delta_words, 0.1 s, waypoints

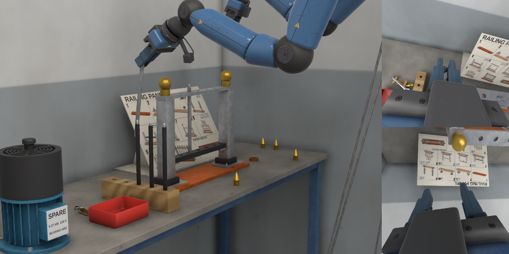R 128 11 2026, -35 93 15, -39 0 -92, 56. L -143 86 1665, -65 61 46, 58 0 82, 11. Base. Camera 483, 0 17 99, 100 1 0

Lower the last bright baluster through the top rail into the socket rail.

R right 1 down 1 near 1 tipaway 0 L right 50 up 60 away 70 tipaway 2 cw 11 tipleft 2 close 11 B500500500
